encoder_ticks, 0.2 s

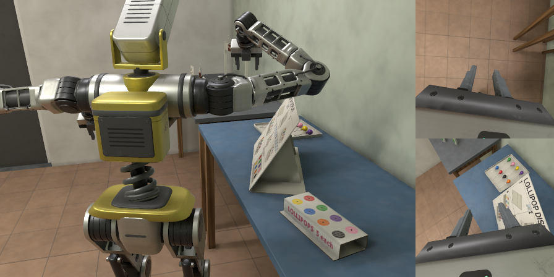R joints 97 67 -58 121 -100 99 -128, 440 -291 386, 63 -3 -78, -5 -100 0, 60. L joints 46 82 -61 131 -128 70 64, 390 328 102, 43 7 -90, 17 -99 0, 37. Torso joints 414. Base. Camera -890 -307 610, 92 12 -36, 12 -99 -2
3152,2814,1389,3428,907,3177,592,60,2571,2976,1348,3539,596,2846,2780,37,414,0,0,2048

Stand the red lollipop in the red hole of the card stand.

3151,2813,1389,3427,907,3177,592,60,2571,2975,1348,3538,596,2846,2779,37,414,55,0,2048
